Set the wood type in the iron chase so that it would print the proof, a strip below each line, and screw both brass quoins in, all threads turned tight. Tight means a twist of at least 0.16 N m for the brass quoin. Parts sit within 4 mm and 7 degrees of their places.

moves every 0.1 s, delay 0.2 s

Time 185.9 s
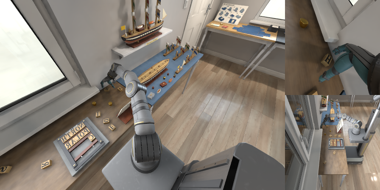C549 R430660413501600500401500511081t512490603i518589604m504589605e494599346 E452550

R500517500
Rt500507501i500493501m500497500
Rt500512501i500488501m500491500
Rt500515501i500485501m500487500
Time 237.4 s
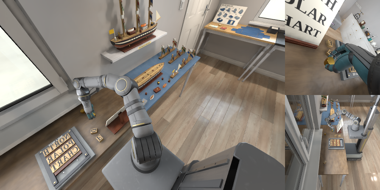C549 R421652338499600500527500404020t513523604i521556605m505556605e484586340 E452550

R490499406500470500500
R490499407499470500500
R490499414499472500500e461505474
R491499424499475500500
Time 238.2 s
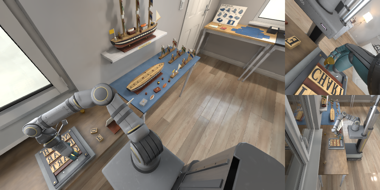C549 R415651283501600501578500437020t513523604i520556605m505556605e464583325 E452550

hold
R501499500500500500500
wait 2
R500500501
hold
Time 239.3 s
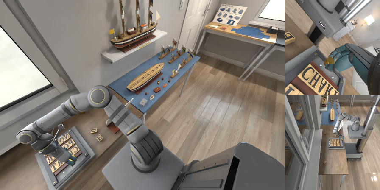C549 R415652280500600500580500440020t513523604i520556605m505556605e461584323 E452550

R501517502
R501513501
R501510501
hold
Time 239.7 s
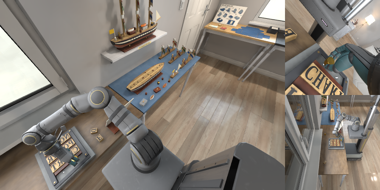C549 R415657280500600500580500440020t513523604i520556605m505556605e460586323 E452550

R500503501500503500500
R500501501500523500500
R501500501500545500500
R501499501500563500500
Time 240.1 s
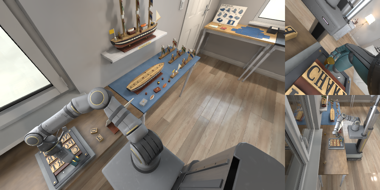C549 R415659280500600500579500438020t513523604i520556605m505556605e460587323 E452550

R501499501500571500500
R500499501500574500500
R500499501500574500500
R500499501499574500500
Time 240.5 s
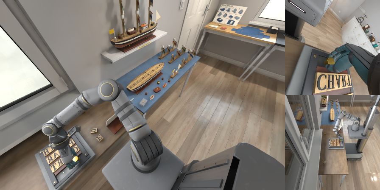C549 R415660280500600501523501403020t512523604i520556605m505556605e470581329 E452550

R500499501499573501500
R500499501499569501500
R500499501500563501500t502518495m500493498
R500500501500556500500
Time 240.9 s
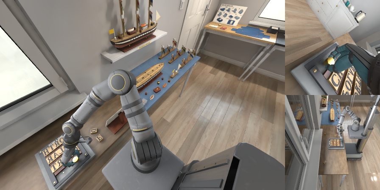C549 R415660280500600500443500418021t512523604i520556605m505556605e484567327 E452550

R500500501500550500500
R500499501500545500500t503517495
R500499501500542501500
R499498501500541501500t503516495i499491497
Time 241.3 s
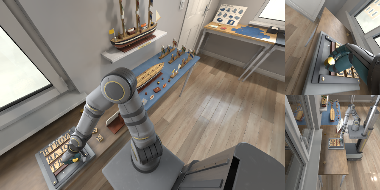C549 R415660280501600500405501468021t512523604i520556605m505556605e486553309 E452550

R499498501500540501500e496494459
R499498501501541501500
R499499501501542500500
R499499501500545499500
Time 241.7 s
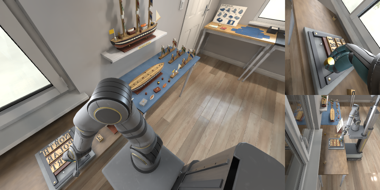C549 R415660280499600499401500514021t512522604i520555605m505556605e485548291 E452550

R500499501500549499500
R500499501500555499500
R500499501500560499500
R500499501500566500500i499493498m500495498
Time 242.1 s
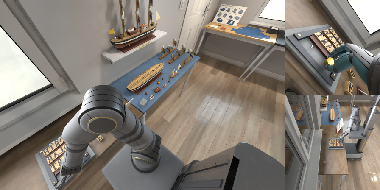C549 R415660280499600500422499562021t512521604i520555605m505555605e481549286 E452550

R500499501499570500500
R499499501499572500500
R499500501499573499500
R499500501500573499500
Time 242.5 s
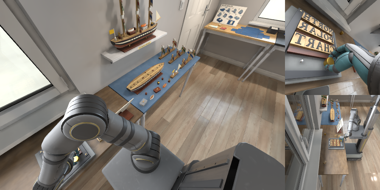C549 R415660280499600500485500599021t512521604i520555605m506555605e470555285 E452550

R499500501500573499500
R499500501500573500500
R499500501499570500500e481526524
R499499501499551500500t504518495
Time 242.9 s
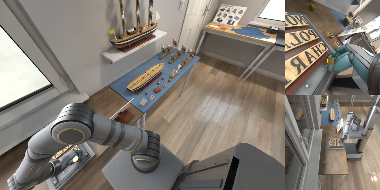C549 R415660280500600500563500578021t512522604i520555605m506555605e458565285 E452550

R499499502
hold
hold
hold
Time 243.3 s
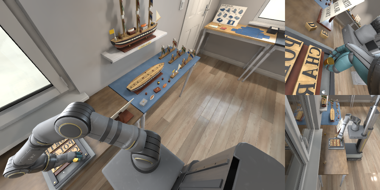C549 R415660280500600500594500535021t512522604i520555605m506556605e454571291 E452550

R500498501t503513497i499494499m500496499e500502505
R499497501t501504499i500498499m500498499e500502506
Rt500499500i500501500m500501500e500501506
R499497501t500499500m500501500
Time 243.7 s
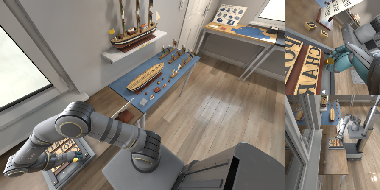C549 R415660280500600500594500534021t512522604i520556605m506556605e454572292 E452550

Rt500498500i500502500m500501500
R500499501500497500500t500498500i500502500m500502500
R501498501500477500500t500495500i500505500m500504500e503496498
R501498501500454500500t501496500m500505499
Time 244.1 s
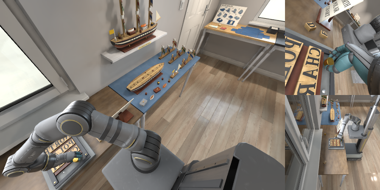C549 R415659280500600500594500534025t512520604i521558605m506558606e453572293 E452550

R501498500500436501500i499502500m500503499
R500498500500428500500t501499500i499501500m500501500
R500498500500426500500
R500499500501426500500e532468493
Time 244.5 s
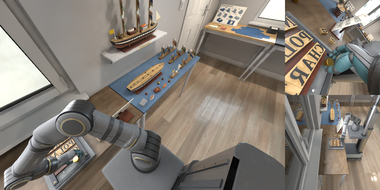C549 R415659280500600500574500568033t512516604i520562605m506563605e455569292 E452550

R501499501501426500500
R501499501500427500500
R501499501500430500500
R502499501500433500500
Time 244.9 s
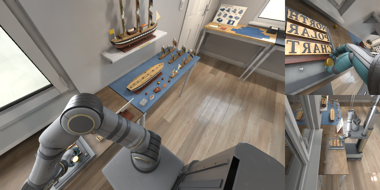C549 R414658280500600500487500599034t513516604i520562605m506563605e464559289 E452550

R502500500500438500500
R501500500500442500500
R501500500500445500500
R501499500500447500500
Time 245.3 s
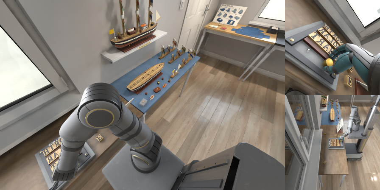C549 R414658280500600500423500563034t513516604i520562605m506563605e478551290 E452550

R502500500500449499500
R502501501500450499500
R502501501500451499500
R501500502500452500500
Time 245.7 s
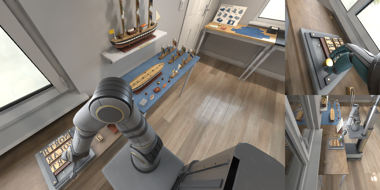C549 R414658280499600500400499508034t513516604i520562605m506563605e485548291 E452550

R499498502499453501500
R498497502499452501500e503530561
R498498502499449501500
R499498501499444501500
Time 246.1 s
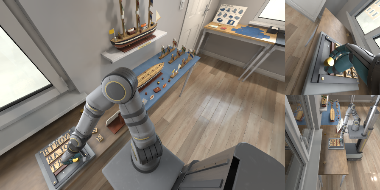C549 R415659280501600500411501455034t513516604i520562605m506563605e487553309 E452550

R499499501499438500500e481540537
R500499501500432500500
R500500501500428500500
R501501501500426500500
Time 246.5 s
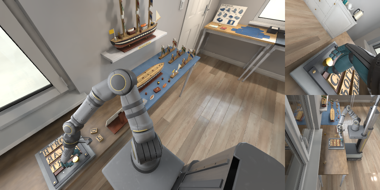C549 R414658280500600500456500410034t513516604i520562605m506563605e485564325 E452550

R501501501500426499500
R501501501501426499500t500503500i500498500m500497500
R501502500501426499500t500505500i500496500m500495500
R501502500501430500500t500505500i500496500m500495500
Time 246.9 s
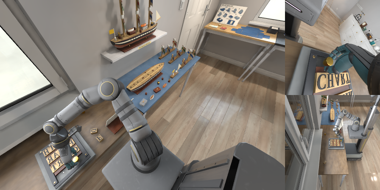C549 R415659280499600500538500407034t513516604i520562605m506562605e471578328 E452550

R501502499500449499500t500505500i500496500m500495500
R501500500500476499500t500504500i500496500m500500499
R501500501501513500500t500506498i500497499m500496498
R501500501501543500500t501516495i499492498m499491497
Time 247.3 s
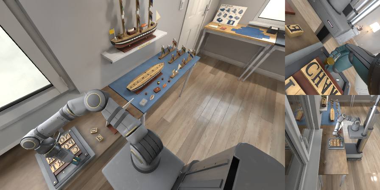C549 R415659280500600499588500452025t513521604i520559605m506558606e458586320 E452550

R501500501500563500500t502518494i499492498m499490497
R500499501499571500500t503520493i499491497m499489496
R500499500499574500500t503522492i499490497m500489496
R500499500499574500500t503523491i498489496m500488495
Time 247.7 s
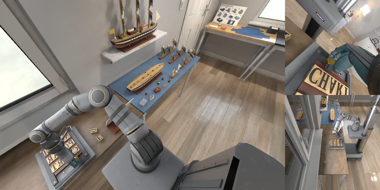C549 R415660280500600501569501428021t512523604i520557605m505557605e462583323 E452550

R500499500499574500500t502520493i498491497m500490496
R500499500500573500500
R500499501500569500500i499491498
R500499501500564500500t501519493i499492498m500491497
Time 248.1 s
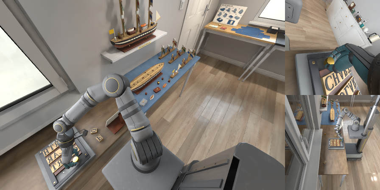C549 R415660280500600500482500402020t513523604i520556604m505556605e477573328 E452550

R500499501499558501500
R499499501500552501500t501518494i499493498m500492497
R499500501500549501500t502517494
R499500501500547500500t502516495i499494498m499493497
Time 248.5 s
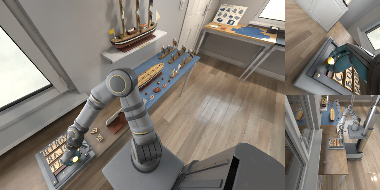C549 R415660280500600500421500438020t513523604i520556605m506556605e486559320 E452550

R499500501500547500500t502514496i499495499m499494498
R499499501500547501500t502515496i499494499m499493498e495485441
R498498501500548501500t502517495
R498498501501550501500t502518494i499493498
